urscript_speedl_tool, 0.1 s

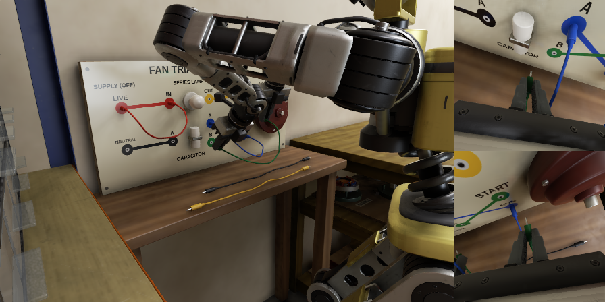R 124 165 974, -21 91 37, 88 0 48, 11. L -33 226 851, -48 71 51, 74 0 68, 11. Base. Camera 329, -1 28 96, 100 3 0

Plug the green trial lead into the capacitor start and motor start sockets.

speedl(in_tool([0.025, 0.009, 0.010, 0.14, 0.00, -0.30]), a=5) # right
rq_move(255) # right
speedl(in_tool([0.031, 0.012, 0.035, -0.23, -0.01, 0.19]), a=5) # left
rq_move(255) # left
set_base([0.000, 0.000, 0.00])
